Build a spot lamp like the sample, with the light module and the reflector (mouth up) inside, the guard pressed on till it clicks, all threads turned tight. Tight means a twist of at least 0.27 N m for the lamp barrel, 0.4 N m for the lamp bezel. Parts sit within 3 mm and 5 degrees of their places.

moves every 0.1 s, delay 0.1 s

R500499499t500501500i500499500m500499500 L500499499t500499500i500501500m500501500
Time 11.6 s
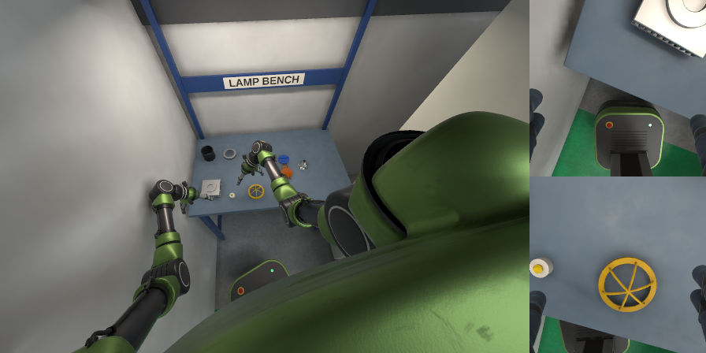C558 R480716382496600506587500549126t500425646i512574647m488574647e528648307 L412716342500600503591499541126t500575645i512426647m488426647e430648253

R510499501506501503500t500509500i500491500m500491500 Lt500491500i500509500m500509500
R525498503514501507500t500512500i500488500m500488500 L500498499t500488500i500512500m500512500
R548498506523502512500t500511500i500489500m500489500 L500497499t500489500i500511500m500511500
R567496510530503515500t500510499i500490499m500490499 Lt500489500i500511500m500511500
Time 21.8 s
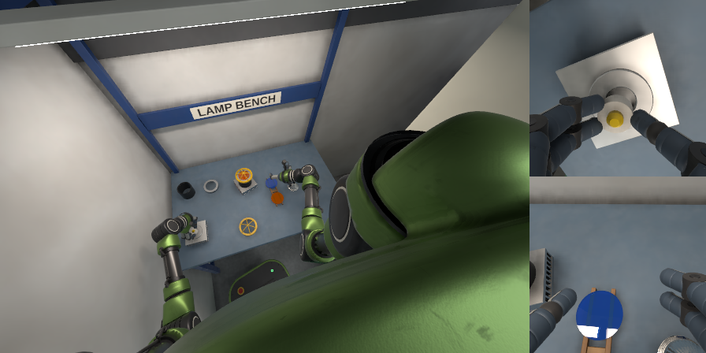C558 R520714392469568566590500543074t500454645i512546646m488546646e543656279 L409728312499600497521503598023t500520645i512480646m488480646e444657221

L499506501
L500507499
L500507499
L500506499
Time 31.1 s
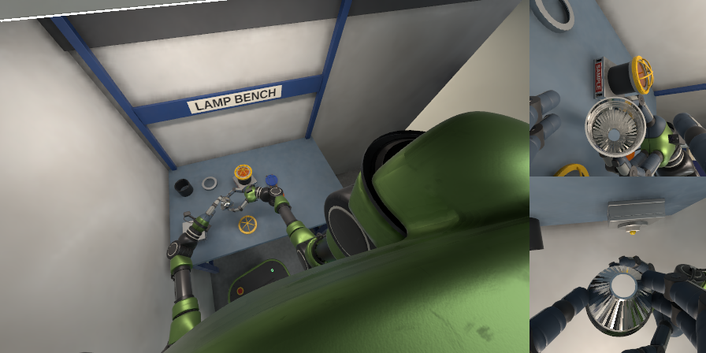C558 R456707341408518465536500407050t500466645i512529646m488537647e541657273 L441698333530539587551417520101t500560646i512441647m488441647e449656210

hold
L507502502498502500500t500495500i500505500m500505500
L513505504496503501500
L520509507496503501500t500495500m500505500
L522512507t500495500i500505500m500505500
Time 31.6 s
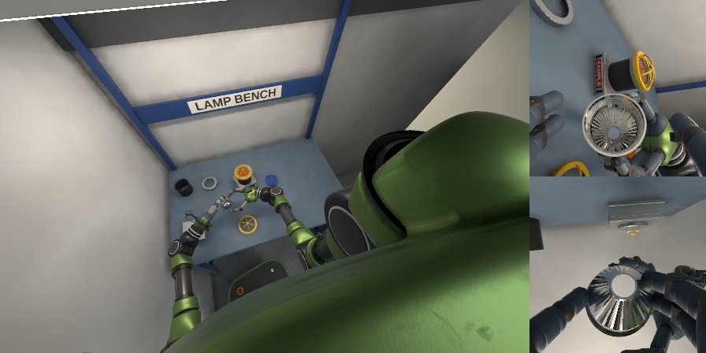C558 R456707341408519465536500407050t500466645i512529646m488537647e541657273 L444699335532542585553418521093t500555646i512445647m488445647e448656210

L522513507t500495500i500505500m500505500
L520512506t500495500i500505500m500505500
L516509504t500495500i500505500m500505500
L511507502t500495500i500505500m500505500
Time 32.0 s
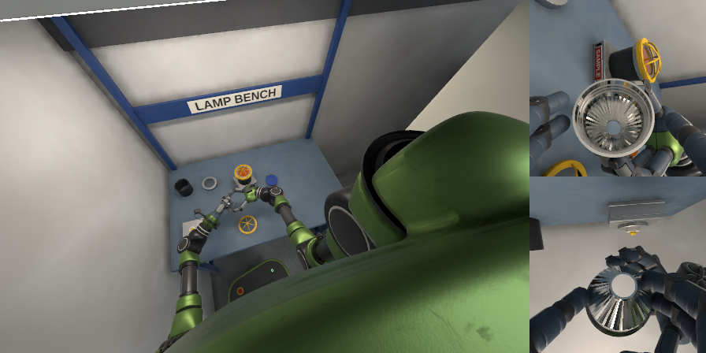C558 R456707341408519465536500407050t500466645i512529646m488537647e541657272 L451704337532543584553418522082t500550645i512451647m488451647e447657212

L506504501t500495500i500505500m500505500
L503502500t500495500i500505500m500505500
Lt500495500i500505500m500505500
Lt500495500i500505500m500505500
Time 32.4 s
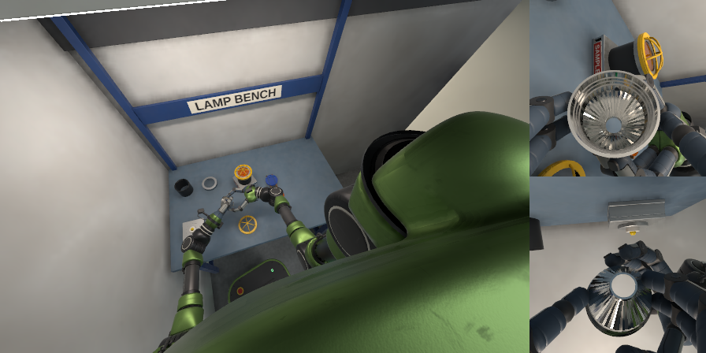C558 R456707341408519465536500407050t500466645i512529646m488537647e541657272 L453705338532543584553418522070t500544645i512456647m488457647e447657213

Lt500495500i500505500m500505500
Lt500495500i500505500m500505500
Lt500495500i500499500m500505500
Lt500495500i500499500m500505500
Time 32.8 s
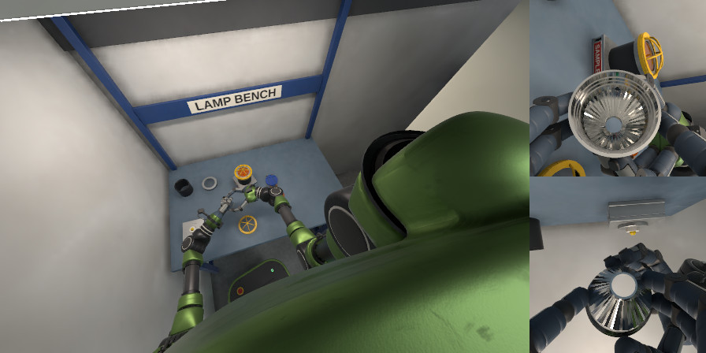C558 R456707341408518465536500407050t500466645i512529646m488537647e541657272 L453705338532543584553418522061t500538646i512459647m488462647e447657212

Lt500495500m500505500
Lt500495500m500505500
Lt500499500m500501500
Lt500496500i500503500m500503500
Lt500492498i500507499m500507499
Rt500508499i500495499m500491499 Lt500489497i500510499m500510498
R501500499t500503500i500498500m500497500 Li500509499
R503501500t500499500i500501500m500501500 Lt500489498i500510499m500510498
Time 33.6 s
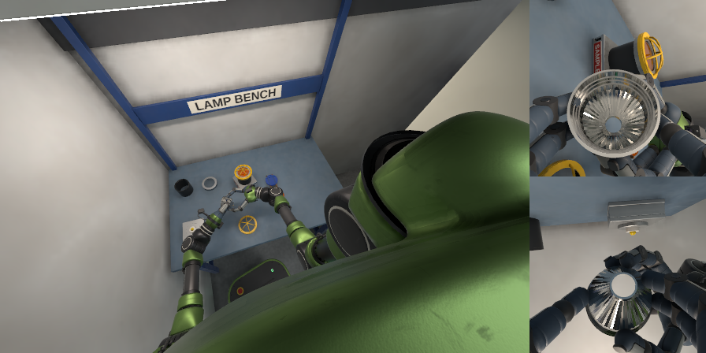C558 R456707341408518465536500407050t500466645i512529646m488537647e541657272 L453705338532543584553418522054t500533645i512459646m488466646e447657213

R509506502t500498500i500502500m500502500
R516511505t500497500i500504500m500503500
R525516508505500499500t500495500i500508500m500505500
R530517510511500498500t500487500i500517500m500513500 L499499498499500501500
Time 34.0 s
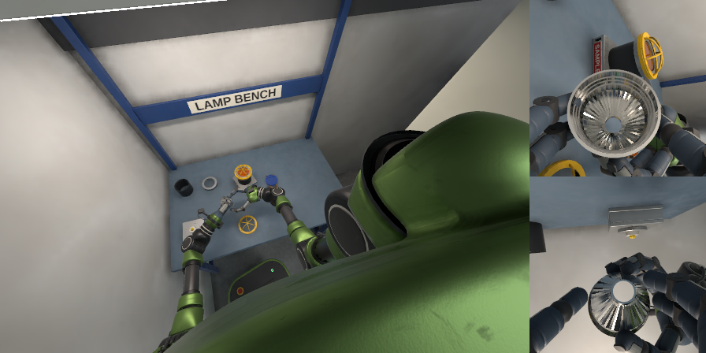C558 R460710342408519465535501407057t500463645i512533646m488540647e541657274 L453705338532543584553418522053t500533645i512459646m488466646e447657213

R529508513526500494500t500482500i500521500m500516500 L490498492495497509500
R525496515540500490500m500511499 L477496484490493518500
R520482517551498487500m500505499 L457493472485490528500
R517475518554496485500 L441491463483488533500
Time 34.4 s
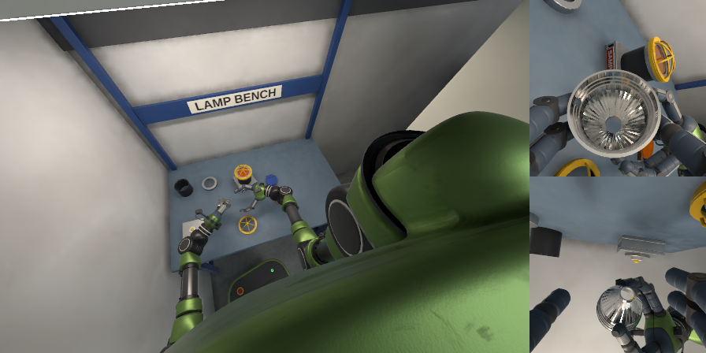C558 R470712347411540477538534414090t500446645i512552646m488553646e542657269 L446704333519556581564431533053t500533645i512460646m488466646e449656205

R514470519553493483500 L430493457482486535500
R513469520552492481500 L428497457481486536500
R511467520551489479500 L433504460482486535500
R510467521550488477500 L441509465483487533500
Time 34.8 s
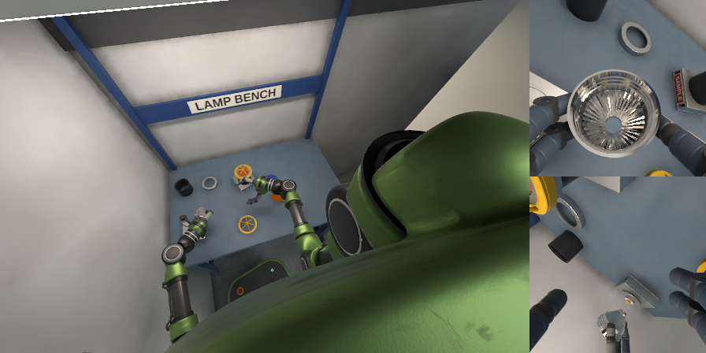C558 R475702356425566504557568453091t500445645i512553646m488554646e543656263 L421704319480572567578471555053t500533645i512460646m488466646e456654196

R509466520548487475500 L459513475487490526500
R509466519546486473500 L477514485491494518500
R508467518544485470500 L491510494495497510500
R507468517542485468500
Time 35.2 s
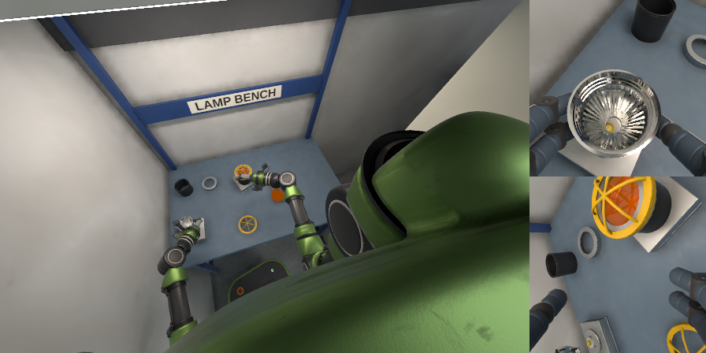C558 R478690363446576534582557502091t500445645i512554646m488554646e544656261 L409708312456571555577498564053t500533645i512460646m488466646e457653193

R506472515539486468500 L500502499
R505476512535487469500
R503483508528490473500 L501500499
R502489505521493478500
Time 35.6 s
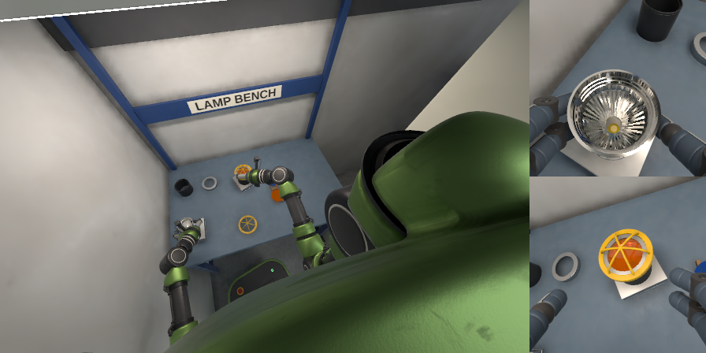C558 R480682369467572561593515533091t500445645i512554646m488554646e546656261 L409709312455571554577500564053t500533645i512460646m488466646e457653193

R501494501512496486500
hold
hold
hold
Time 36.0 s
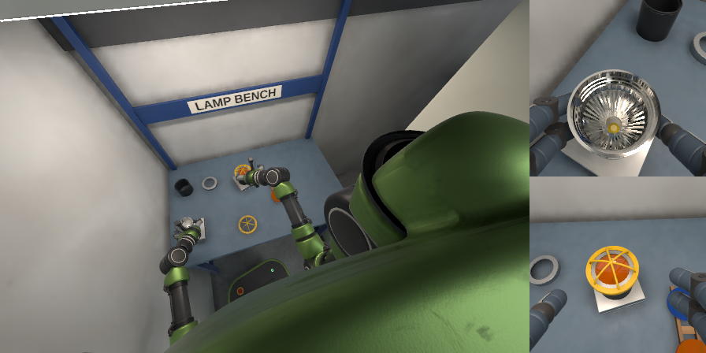C558 R481680370473569567593500537091t500445645i512554646m488554646e546656261 L409708312455571554577500564053t500533645i512460646m488466646e457653193

hold
L501502500
L502504500500500501500
L502505500
L502503499
L501503499
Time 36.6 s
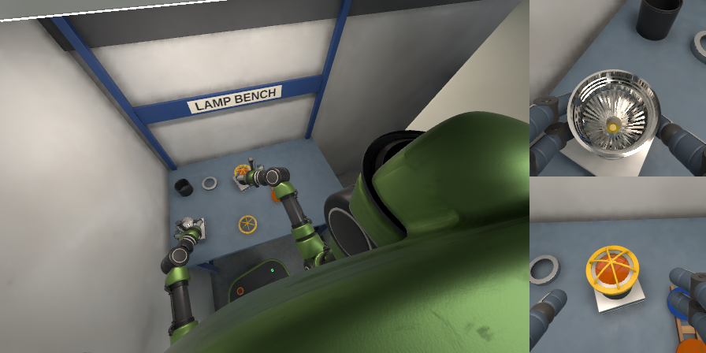C558 R481680370473569567593500537091t500445645i512554646m488554646e546656261 L410710312454571554577500564053t500533645i512460646m488466646e456653193

L500504499
L500506499
L500506499
L501506499
